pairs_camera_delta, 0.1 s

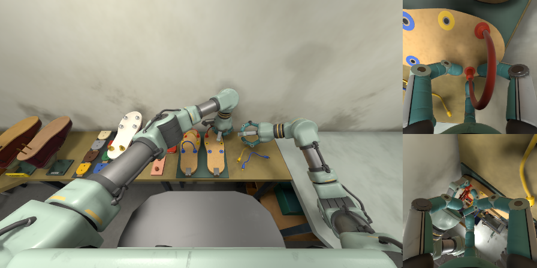R 186 3 646, -78 9 62, -25 86 -44, 29, tips 0 -22 132, 20 11 132, -19 12 133. L 98 11 716, -2 64 77, -69 -56 45, 29, tips 0 22 132, 20 -11 132, -20 -11 132. Base. Head 0 49. Camera 581, 0 -66 -75

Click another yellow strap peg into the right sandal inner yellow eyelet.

R: position x=+0 y=+0 z=+0 grip=+1 thumb thumb_x=+0 thumb_y=+0 thumb_z=+0 index index_x=+0 index_y=+0 index_z=+0 middle middle_x=+0 middle_y=+0 middle_z=+0 | L: position x=+0 y=-2 z=-2 grip=+1 thumb thumb_x=+0 thumb_y=+0 thumb_z=+0 index index_x=+0 index_y=+0 index_z=+0 middle middle_x=-1 middle_y=+0 middle_z=+0 | base forward=+0 left=+0 turn_left=+0.0
